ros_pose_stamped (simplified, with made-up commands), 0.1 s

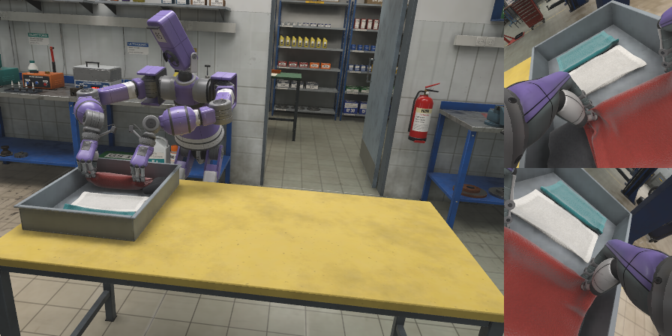R 612 -209 871, -17 -3 -98, 98 9 -17, 2, tips 13 34 125, 21 50 125, 5 51 126, -13 48 122. L 595 -26 870, -16 -17 -97, -98 -9 17, 0, tips 19 -34 125, 21 -51 126, 3 -47 125, -13 -47 121. Base. Camera 1951 673 1453, -93 -16 -33, -19 98 5
right_pose: {position: {x: 0.6125, y: -0.2086, z: 0.8709}, orientation: {x: -0.671, y: -0.736, z: 0.069, w: 0.052}}
right_gripper: {position: 0.0018}
right_thumb: {thumb_x: 0.0130, thumb_y: 0.0337, thumb_z: 0.1246}
right_index: {index_x: 0.0213, index_y: 0.0497, index_z: 0.1254}
right_middle: {middle_x: 0.0049, middle_y: 0.0512, middle_z: 0.1262}
right_ring: {ring_x: -0.0129, ring_y: 0.0485, ring_z: 0.1224}
left_pose: {position: {x: 0.5955, y: -0.0261, z: 0.8698}, orientation: {x: 0.738, y: -0.664, z: -0.001, w: 0.115}}
left_gripper: {position: 0.0002}
left_thumb: {thumb_x: 0.0191, thumb_y: -0.0340, thumb_z: 0.1245}
left_index: {index_x: 0.0215, index_y: -0.0508, index_z: 0.1258}
left_middle: {middle_x: 0.0032, middle_y: -0.0475, middle_z: 0.1250}
left_ring: {ring_x: -0.0128, ring_y: -0.0473, ring_z: 0.1213}
base: {forward: 0.0000, left: 0.0000, turn_left: 0.000}

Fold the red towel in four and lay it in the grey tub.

right_pose: {position: {x: 0.6410, y: -0.2064, z: 0.8516}, orientation: {x: -0.672, y: -0.733, z: 0.081, w: 0.060}}
right_gripper: {position: 0.0000}
right_thumb: {thumb_x: 0.0216, thumb_y: 0.0786, thumb_z: 0.0993}
right_index: {index_x: 0.0173, index_y: 0.0231, index_z: 0.1101}
right_middle: {middle_x: 0.0053, middle_y: 0.0356, middle_z: 0.1173}
right_ring: {ring_x: -0.0124, ring_y: 0.0471, ring_z: 0.1214}
left_pose: {position: {x: 0.6253, y: -0.0233, z: 0.8515}, orientation: {x: 0.738, y: -0.663, z: -0.007, w: 0.126}}
left_gripper: {position: 0.0004}
left_thumb: {thumb_x: 0.0213, thumb_y: -0.0784, thumb_z: 0.0995}
left_index: {index_x: 0.0174, index_y: -0.0222, index_z: 0.1103}
left_middle: {middle_x: 0.0055, middle_y: -0.0357, middle_z: 0.1177}
left_ring: {ring_x: -0.0127, ring_y: -0.0475, ring_z: 0.1213}
base: {forward: 0.0001, left: 0.0000, turn_left: 0.000}
